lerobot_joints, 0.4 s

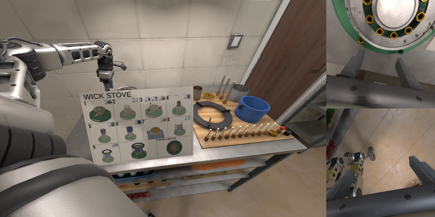R joints 139 103 -116 134 -81 113 -145, 250 -379 213, 0 0 -100, 0 -100 0, 110. L joints 117 73 -126 66 -88 88 -58, 400 600 150, -11 13 -98, -75 -66 0, 64. Torso joints 457. Base. Head 33 41. Camera 111 46 478, 63 41 -66, 54 -84 0
{"right_j1.pos": 138.7, "right_j2.pos": 103.2, "right_j3.pos": -115.5, "right_j4.pos": 134.3, "right_j5.pos": -81.2, "right_j6.pos": 112.9, "right_j7.pos": -144.6, "right_grip.pos": 100, "left_j1.pos": 116.8, "left_j2.pos": 73.4, "left_j3.pos": -126.4, "left_j4.pos": 66.2, "left_j5.pos": -87.5, "left_j6.pos": 88.5, "left_j7.pos": -58.2, "left_grip.pos": 58, "t1.pos": 457.1, "forward.pos": 0.0, "left.pos": 0.0, "turn_left.pos": 0.0, "pan.pos": 33.0, "tilt.pos": 41.1}

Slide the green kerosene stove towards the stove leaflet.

{"right_j1.pos": 138.7, "right_j2.pos": 103.2, "right_j3.pos": -115.6, "right_j4.pos": 134.3, "right_j5.pos": -81.3, "right_j6.pos": 112.9, "right_j7.pos": -144.7, "right_grip.pos": 100, "left_j1.pos": 113.2, "left_j2.pos": 73.4, "left_j3.pos": -126.7, "left_j4.pos": 66.7, "left_j5.pos": -86.8, "left_j6.pos": 84.7, "left_j7.pos": -57.3, "left_grip.pos": 58, "t1.pos": 457.1, "forward.pos": 0.0, "left.pos": 0.0, "turn_left.pos": 0.0, "pan.pos": 33.0, "tilt.pos": 41.1}
